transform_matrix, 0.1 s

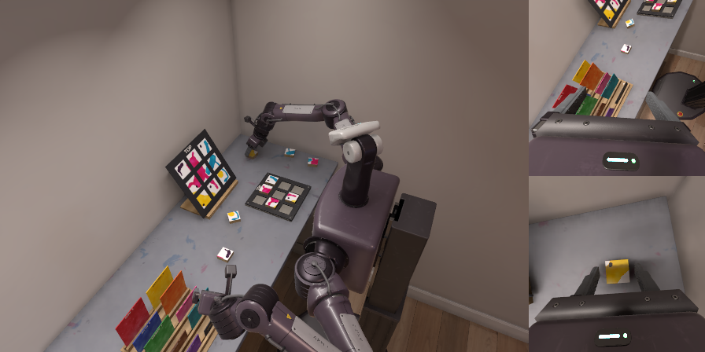R 652 -487 38, 42 -4 -91, -10 -99 0, 64. L 284 351 286, 49 -47 -73, -86 -40 -32, 110. Base. Camera -65 734 1180, 34 -65 -68, -89 -45 -3
right matrix: 0.902 -0.100 0.420 0.652 -0.093 -0.995 -0.039 -0.487 0.422 -0.003 -0.906 0.038; gripper: 0.064
left matrix: 0.146 -0.857 0.495 0.284 -0.786 -0.404 -0.468 0.351 0.601 -0.321 -0.732 0.286; gripper: 0.110
base: 0.000 0.000 0.000

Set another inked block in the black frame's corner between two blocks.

right matrix: 0.901 -0.101 0.421 0.652 -0.093 -0.995 -0.040 -0.488 0.423 -0.003 -0.906 0.024; gripper: 0.024
left matrix: 0.145 -0.856 0.496 0.284 -0.786 -0.404 -0.468 0.351 0.601 -0.322 -0.731 0.286
